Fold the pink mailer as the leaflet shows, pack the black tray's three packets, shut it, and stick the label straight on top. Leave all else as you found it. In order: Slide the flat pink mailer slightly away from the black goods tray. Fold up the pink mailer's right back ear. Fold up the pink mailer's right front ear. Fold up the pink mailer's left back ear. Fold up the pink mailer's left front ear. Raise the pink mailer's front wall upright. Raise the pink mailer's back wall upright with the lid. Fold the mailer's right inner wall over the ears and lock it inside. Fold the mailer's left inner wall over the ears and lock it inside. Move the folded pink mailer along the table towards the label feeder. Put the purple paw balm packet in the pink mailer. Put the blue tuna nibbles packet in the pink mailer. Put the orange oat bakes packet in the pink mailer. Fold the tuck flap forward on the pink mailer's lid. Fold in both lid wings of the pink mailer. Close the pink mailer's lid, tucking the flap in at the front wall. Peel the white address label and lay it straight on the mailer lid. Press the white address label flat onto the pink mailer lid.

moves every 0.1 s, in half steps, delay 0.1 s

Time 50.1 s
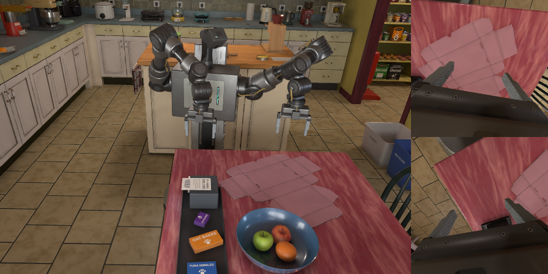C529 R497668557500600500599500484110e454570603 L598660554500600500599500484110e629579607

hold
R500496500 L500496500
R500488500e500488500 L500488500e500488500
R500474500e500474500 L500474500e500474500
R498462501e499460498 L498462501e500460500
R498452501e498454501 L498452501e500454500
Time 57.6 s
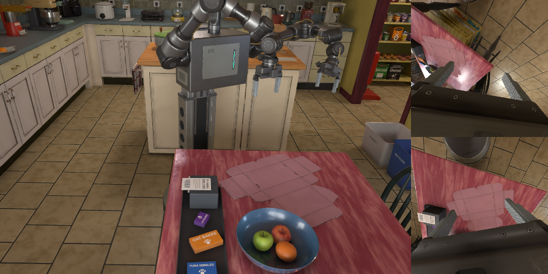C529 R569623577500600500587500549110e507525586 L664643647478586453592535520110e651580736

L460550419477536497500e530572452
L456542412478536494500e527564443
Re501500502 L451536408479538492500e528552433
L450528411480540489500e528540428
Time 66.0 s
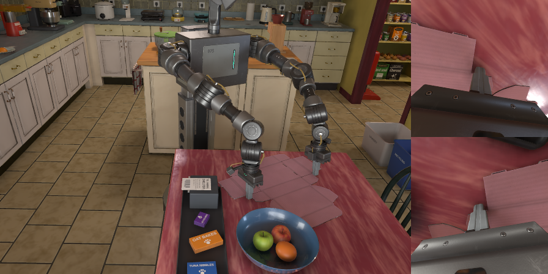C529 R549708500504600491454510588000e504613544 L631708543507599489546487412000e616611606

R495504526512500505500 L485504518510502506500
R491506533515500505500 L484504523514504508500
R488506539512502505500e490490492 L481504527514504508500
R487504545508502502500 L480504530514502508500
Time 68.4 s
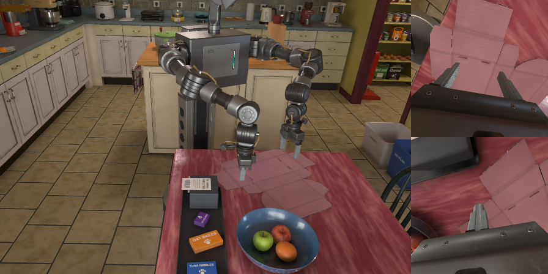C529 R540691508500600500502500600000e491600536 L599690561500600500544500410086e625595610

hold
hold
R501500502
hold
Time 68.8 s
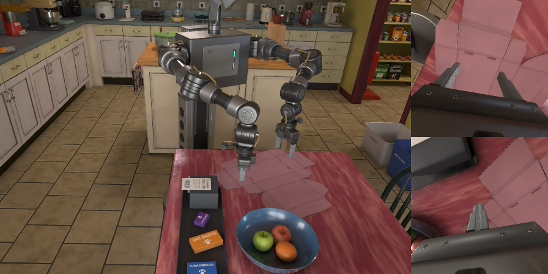C529 R540691507500600500507500600000e491601536 L596690562500600500544500410086e624595609

R500506500 L500508500
R505536501 L500546500e490522492
R509566504 L500584500e485554490
R510582506 L500592500e484564493
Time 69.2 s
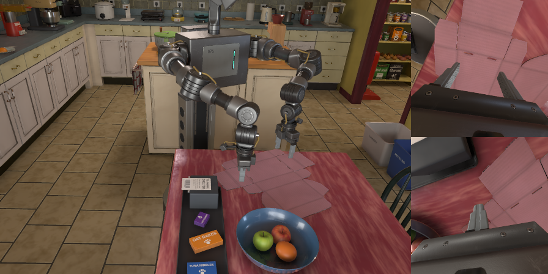C529 R541693507500600500507500600000e492602537 L596692562500600500544500410086e623596609

R511574503 L502574499e486550496
R508550502 L501546497e489530497
R507528505 L498530501
R507510505 L497516502
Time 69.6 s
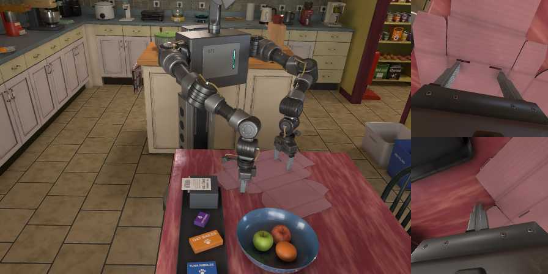C529 R543707508500600501507499600000e497612540 L596707562500600501544501410086e620606608

R511506503
R511504503
R510502501
R507498500
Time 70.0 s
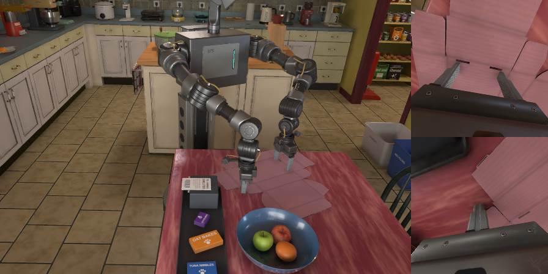C529 R544708509500600500507500600000e499613541 L596707562500600500544500410086e620607608

R504494500
R505486501
R507478500
R511470503
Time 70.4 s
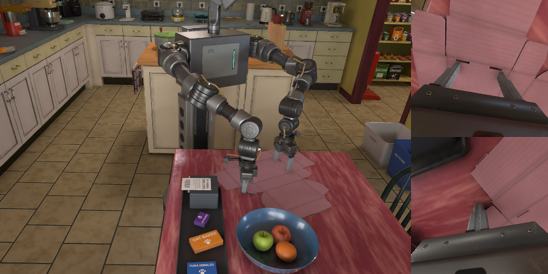C529 R544707509500600500507500600000e499612541 L596707562501600500544500410086e620607608

R515466505
R520464507499500498500
R525462511496500498500
R533464513495500496500e498470497
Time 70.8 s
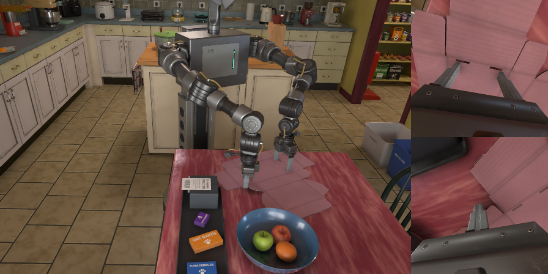C529 R546701510500600499507501600000e499608540 L596707562501600500544500410086e620607608

R537470516494498494500e504472495
R541480518493498495500
R546492519493500495500
R546504519493500495500
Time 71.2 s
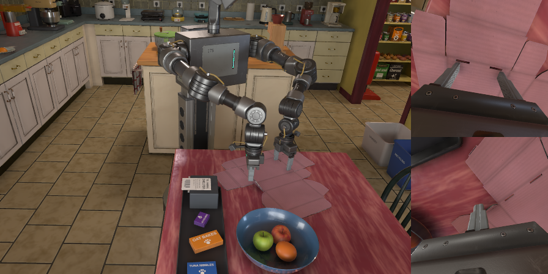C529 R552694513502600495506505600000e499603540 L596707562500600500544500410086e620606608

R543508519491500496500
R541514518491500496500
R540518516493500495500
R538524517495500496500
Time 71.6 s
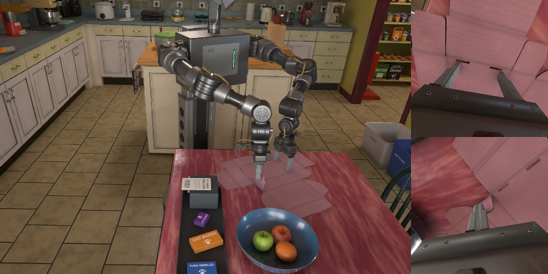C529 R560695517505599489507511599000e503604542 L596707562500600500544500410086e620606608

R537528516496500498500
R531536514
R524538509
R515534505
